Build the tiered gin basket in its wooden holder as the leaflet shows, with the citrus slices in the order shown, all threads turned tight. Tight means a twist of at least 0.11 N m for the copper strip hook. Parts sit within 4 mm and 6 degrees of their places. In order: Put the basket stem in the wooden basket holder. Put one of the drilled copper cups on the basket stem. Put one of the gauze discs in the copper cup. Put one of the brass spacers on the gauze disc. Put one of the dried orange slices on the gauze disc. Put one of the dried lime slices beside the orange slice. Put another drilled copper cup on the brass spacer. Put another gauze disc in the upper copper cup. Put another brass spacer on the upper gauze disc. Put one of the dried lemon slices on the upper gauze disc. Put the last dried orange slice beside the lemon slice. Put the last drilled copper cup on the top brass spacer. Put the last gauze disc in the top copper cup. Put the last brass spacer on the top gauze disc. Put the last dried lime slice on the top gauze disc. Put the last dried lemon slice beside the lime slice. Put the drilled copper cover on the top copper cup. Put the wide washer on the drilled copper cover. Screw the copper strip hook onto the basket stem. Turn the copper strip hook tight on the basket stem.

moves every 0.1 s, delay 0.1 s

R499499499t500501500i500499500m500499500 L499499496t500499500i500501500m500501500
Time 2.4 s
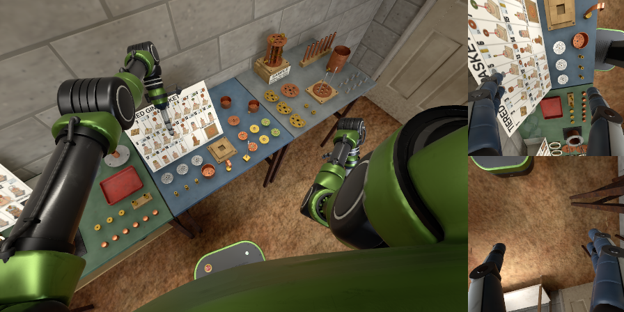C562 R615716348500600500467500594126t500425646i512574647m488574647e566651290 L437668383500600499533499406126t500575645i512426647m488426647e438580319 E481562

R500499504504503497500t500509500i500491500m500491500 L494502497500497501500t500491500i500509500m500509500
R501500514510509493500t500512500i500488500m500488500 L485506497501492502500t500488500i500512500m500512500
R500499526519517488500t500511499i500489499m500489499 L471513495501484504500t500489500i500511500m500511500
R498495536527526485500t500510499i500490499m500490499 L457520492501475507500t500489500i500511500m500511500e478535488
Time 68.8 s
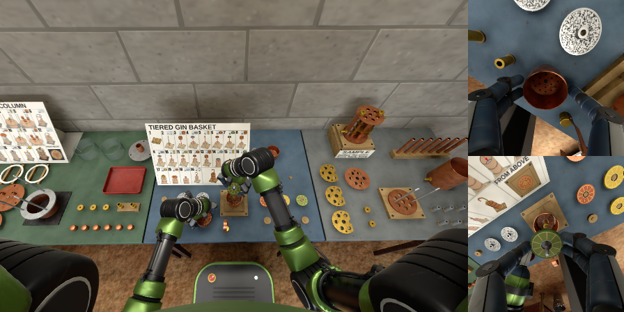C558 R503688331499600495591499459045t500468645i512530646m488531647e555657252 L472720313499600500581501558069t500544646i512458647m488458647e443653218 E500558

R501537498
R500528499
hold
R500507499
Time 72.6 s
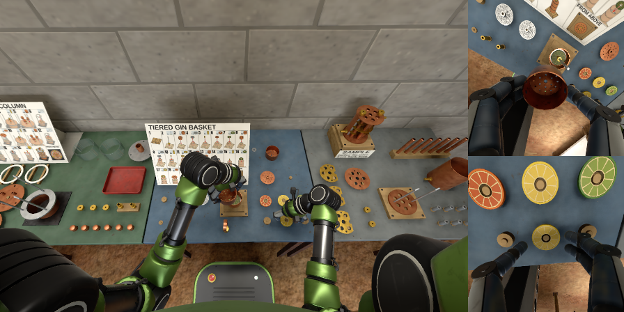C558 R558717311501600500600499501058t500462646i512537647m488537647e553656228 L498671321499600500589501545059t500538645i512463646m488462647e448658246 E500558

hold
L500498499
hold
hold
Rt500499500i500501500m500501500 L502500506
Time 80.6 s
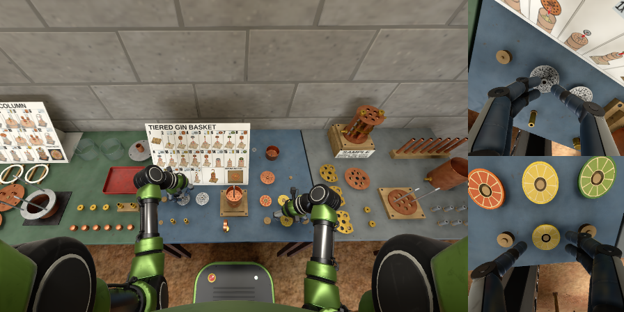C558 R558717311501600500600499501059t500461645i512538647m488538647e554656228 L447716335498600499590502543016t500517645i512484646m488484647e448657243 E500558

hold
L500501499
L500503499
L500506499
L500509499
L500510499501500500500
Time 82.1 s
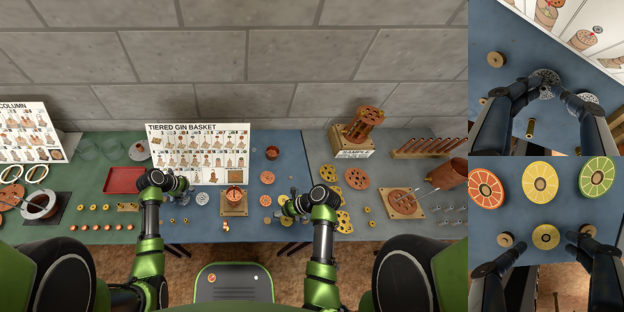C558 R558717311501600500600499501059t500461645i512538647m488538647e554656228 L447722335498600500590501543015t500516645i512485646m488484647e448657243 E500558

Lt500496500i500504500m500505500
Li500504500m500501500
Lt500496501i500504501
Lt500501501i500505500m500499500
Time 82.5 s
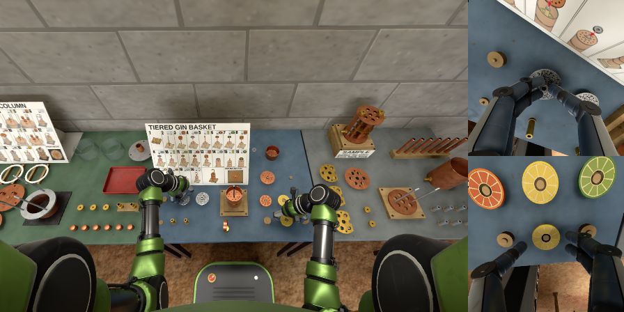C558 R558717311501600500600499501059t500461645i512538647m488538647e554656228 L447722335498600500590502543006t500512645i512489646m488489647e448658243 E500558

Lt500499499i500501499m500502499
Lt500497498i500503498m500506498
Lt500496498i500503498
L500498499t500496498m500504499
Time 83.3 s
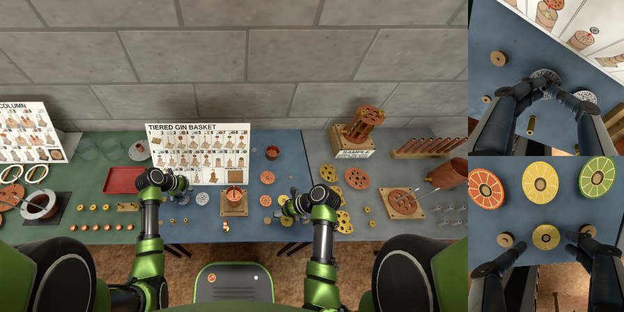C558 R558717311501600500600499501059t500461645i512538647m488538647e554656228 L448719335498600500590502543003t500510644i512491646m488490646e448657243 E500558

L546453489
L553452488
L556453487
L557453487
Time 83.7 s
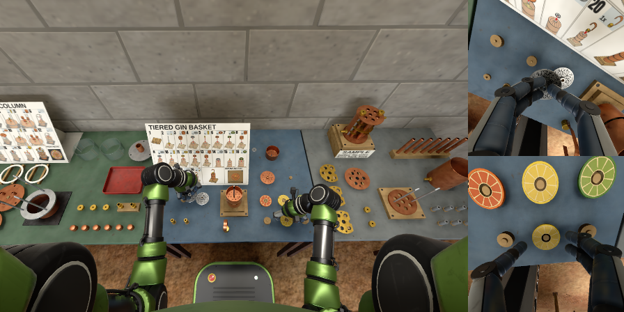C558 R558717311501600500600499501059t500461645i512538647m488538647e554656228 L460704333498600500590502543003t500510644i512491646m488490646e448657239 E500558

L557453487
L557453487
L556453487
L553456487
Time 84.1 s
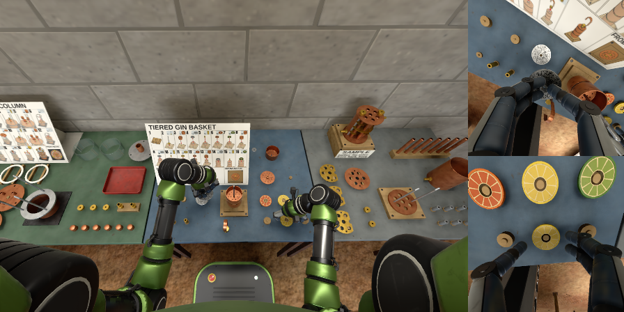C558 R558717311501600500600499501059t500461645i512538647m488538647e554656228 L479689329498600500590502543003t500510644i512491646m488490646e447657240 E500558

L544463489
L534472492
L521482494
hold
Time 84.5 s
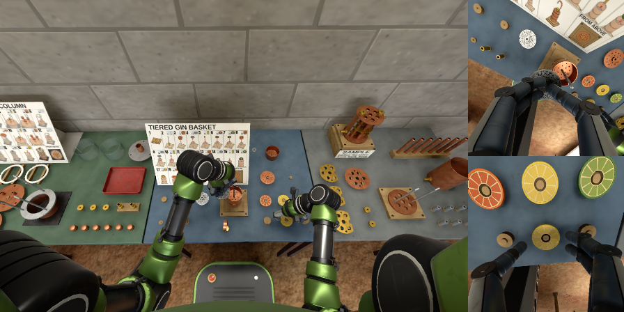C558 R558717311501600500600499501059t500461645i512538647m488538647e554656228 L493677326498600500590502543003t500510644i512491646m488490646e448658247 E500558

hold
hold
hold
L505500504499500500500
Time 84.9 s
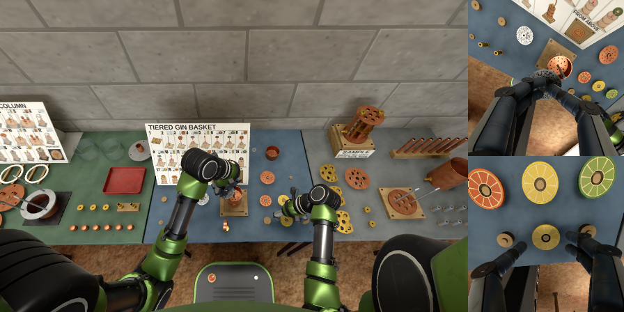C558 R558717311501600500600499501059t500461645i512538647m488538647e554656228 L497674325498600500590502543003t500510644i512491646m488490646e449657248 E500558

L510501509499500501500
L516501514498500501500
L518502515498500502500
L516501513
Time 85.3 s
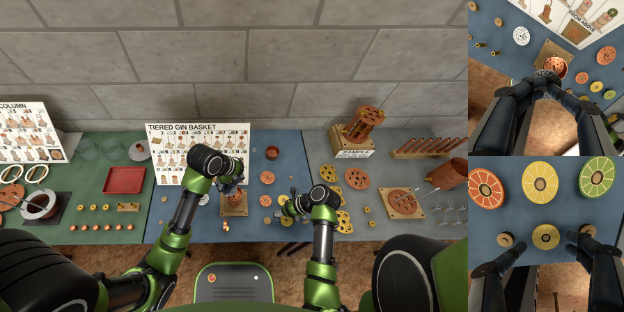C558 R558717311501600500600499501059t500461645i512538647m488538647e554656228 L500674328497600498590503543003t500510644i512491646m488490646e451657252 E500558

L511501509
L506503504
L502505501
L500508499
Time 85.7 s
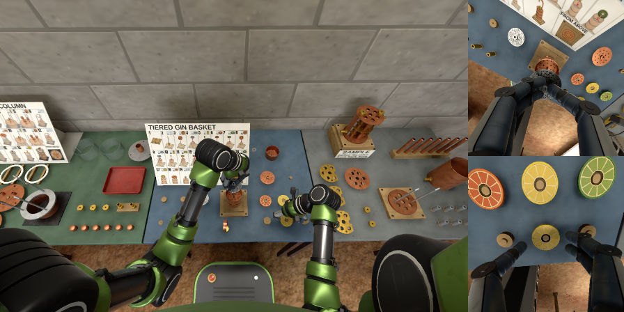C558 R558717311501600500600499501059t500461645i512538647m488538647e553656228 L504675331496600497590505543003t500510644i512491646m488490646e453657256 E500558

L499510499
L500515499
L500519499
L500515499
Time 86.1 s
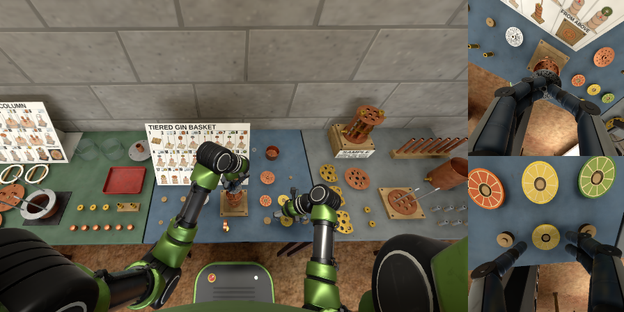C558 R558717311501600500600499501059t500461645i512538647m488538647e554656228 L504679331496600497590505543003t500510644i512491646m488490646e453657255 E500558

hold
L499503499
hold
hold
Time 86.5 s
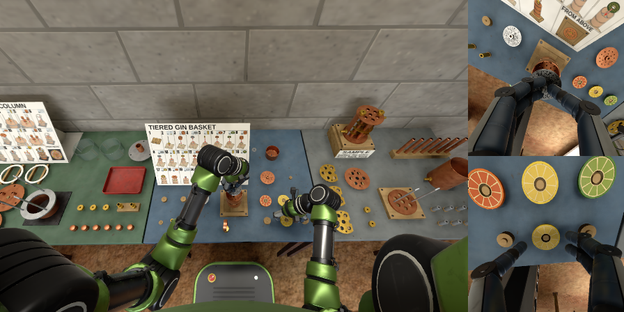C558 R558717311501600500600499501059t500461645i512538647m488538647e554656228 L504682331496600497590505543003t500510644i512491646m488490646e452657254 E500558

hold
L500507499
L500516499
L500525498
L500529498
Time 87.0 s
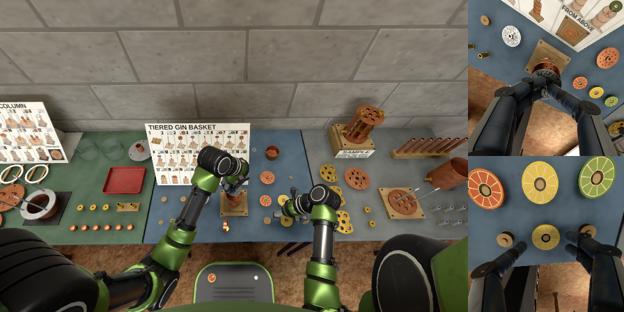C558 R558717311501600500600499501059t500461645i512538647m488538647e553656228 L504685331496600497590505543003t500510644i512491646m488490646e452657253 E500558

L499528499
L499524499
L499515499
hold
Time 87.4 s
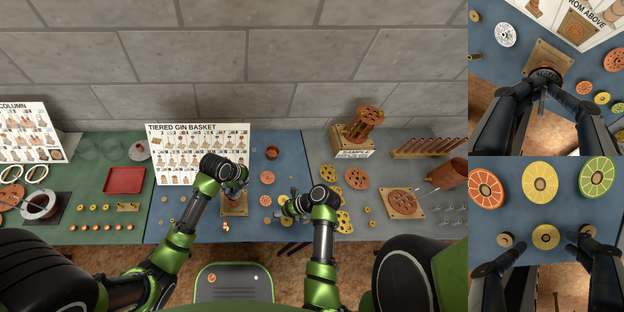C558 R558717311501600500600499501059t500461645i512538647m488538647e554656228 L504694331496600497590505543003t500510644i512491646m488490646e451657251 E500558

L500502499t500497499i500504498
hold
hold
hold
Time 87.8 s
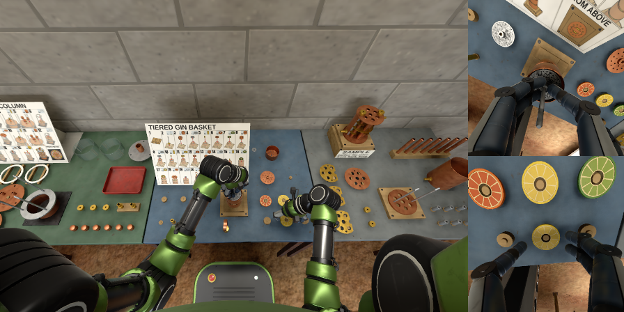C558 R558717311501600500600499501059t500461645i512538647m488538647e554656228 L504696331496600497590505543003t500511644i512492646m488490646e450657250 E500558

Lt500499500i500501500m500502500
L500498499t500499500i500499500m500499500
Lt500501500i500498500m500498500
L500497498t500503500i500497500m500497500
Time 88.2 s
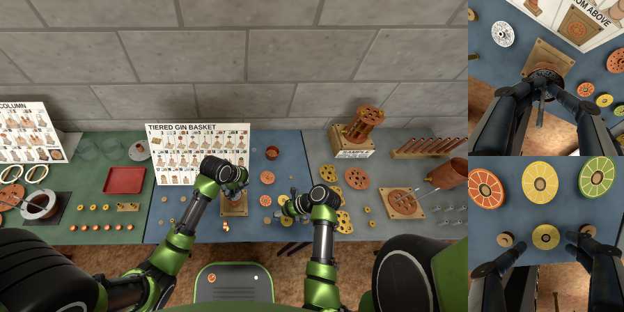C558 R558717311501600500600499501059t500461645i512538647m488538647e554656228 L504696331496600497590505543004t500511645i512491646m488489647e450657250 E500558

L500490493500501500500t500504500i500496500m500496500
L498483485500503500500t500505500i500494500m500495500
L490483470500506500500
L479490459500509500500t500503501i500496501
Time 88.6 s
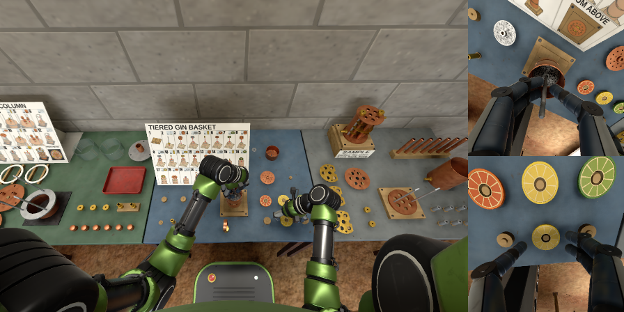C558 R558717311501600500600499501059t500461645i512538647m488538647e553656228 L504693329496600497590504542012t500515645i512487646m488485647e450657250 E500558

L462503461500511501500
L448514470500512501500
L439522481500512500500t500501500i500499500
L435526486500511500500
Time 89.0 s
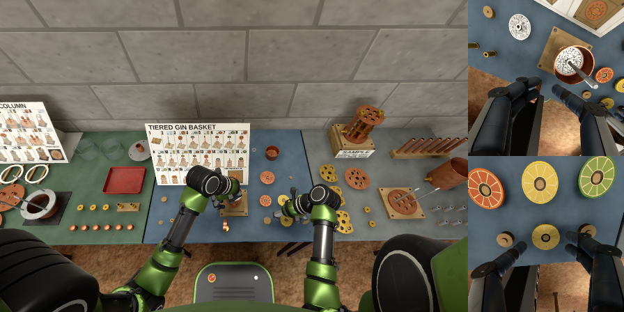C558 R558717311501600500600499501059t500461645i512538647m488538647e553656228 L496692319496600498594505534018t500518646i512483647m488483647e444657238 E500558

L434528489500511500500
L433528489500511501500
L433528489500511501500
L433528489501511501500
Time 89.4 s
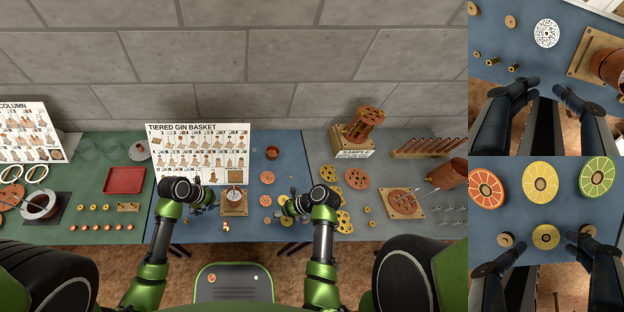C558 R558717311501600500600499501059t500461645i512538647m488538647e554656228 L472701314496600499598504520019t500519646i512483647m488483647e445656227 E500558

L435528489500511501500
L438526490500511501500
L448522492500509501500
L460516494500507501500
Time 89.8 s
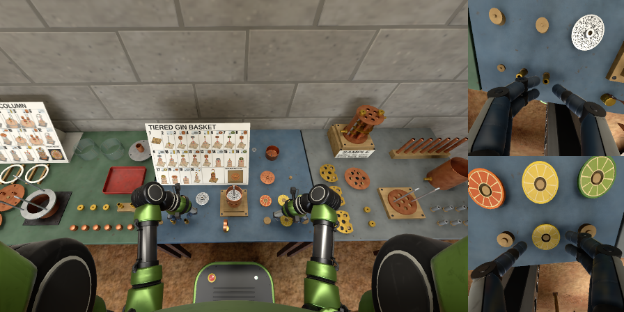C558 R558717311501600500600499501059t500461645i512538647m488538647e554656228 L451710311496600500600504508019t500519646i512483647m488483647e452655225 E500558

L475510496
hold
hold
hold
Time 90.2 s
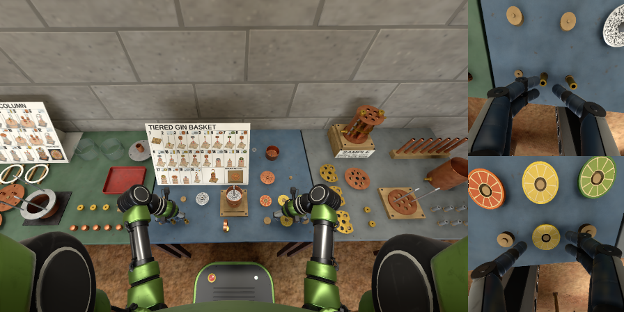C558 R558717311501600500600499501059t500461645i512538647m488538647e554656228 L441715310496600500600504502019t500519646i512483647m488483647e454656228 E500558

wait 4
L500500500
hold
L500500500
hold
hold
L500504500t500498499i500501499m500502499
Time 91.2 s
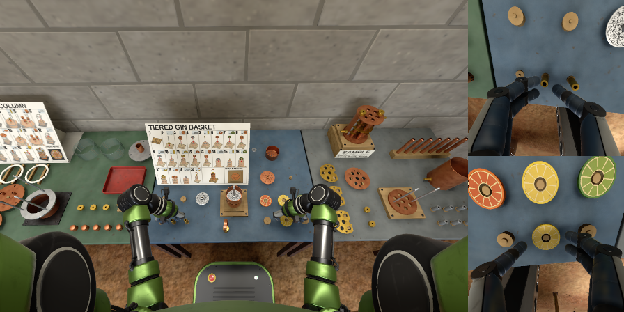C558 R558717311501600500600499501059t500461645i512538647m488538647e554656228 L440715310495600500600505501019t500519646i512483647m488483647e454656228 E500558

L500508499t500495499i500504499m500504499
L500511499t500499500i500501500m500501500
L500513499500500501500t500497499i500502499m500503499
L500511499t500500501i500501501m500500501
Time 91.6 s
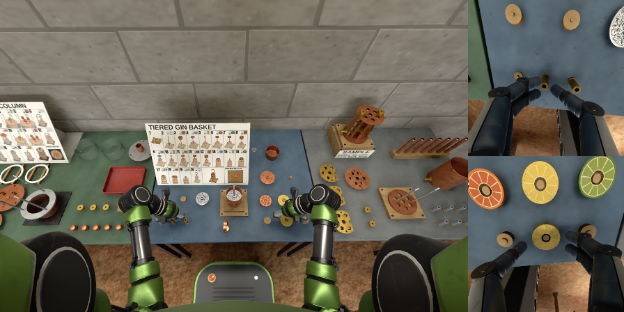C558 R558717311501600500600499501059t500461645i512538647m488538647e554656228 L440717310495600500600505501014t500516645i512485646m488485646e454656228 E500558

L500509500t500498500i500501500m500501500
L500506500t500496499i500502500m500503499
Lt500501500i500500501m500501500
Lt500502501i500500501m500499501
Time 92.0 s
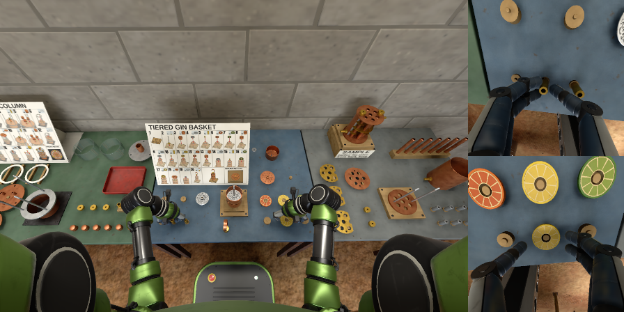C558 R558717311501600500600499501059t500461645i512538647m488538647e554656228 L440720310494600500600506501010t500513645i512486646m488487646e454656229 E500558

hold
Lm500499500
hold
Lt500494500i500506500m500506500
Lm500505500
Lt500494500i500506500m500505500
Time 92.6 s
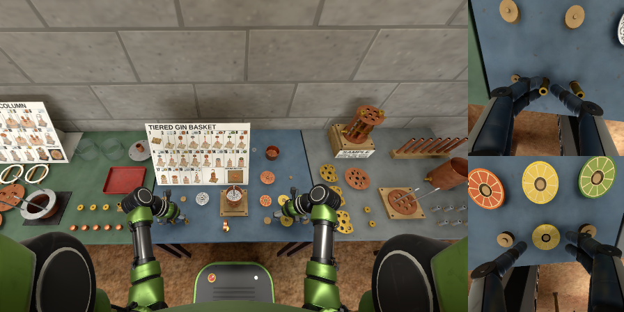C558 R558717311501600500600499501059t500461645i512538647m488538647e554656228 L440721310494600500600506501011t500515646i512487647m488486647e454656229 E500558

Lt500499499i500507499m500501499
Lt500496498i500503498m500503498
Lt500493497i500505497m500506498
L500493499t500494498i500503498m500504499
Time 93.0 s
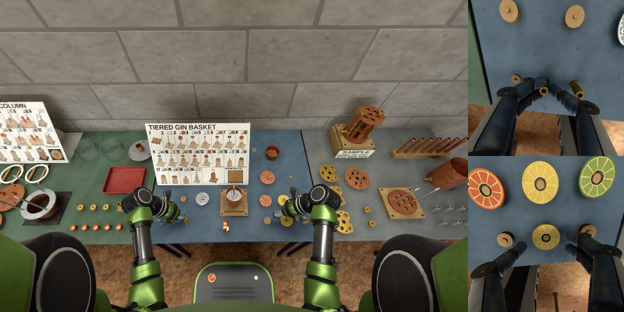C558 R558717311501600500600499501059t500461645i512538647m488538647e554656228 L440721310494600500600506501004t500512646i512492647m488489647e454656229 E500558

L500483499
L505470500500499500500
L514460503500496500500
L527456507500493500500
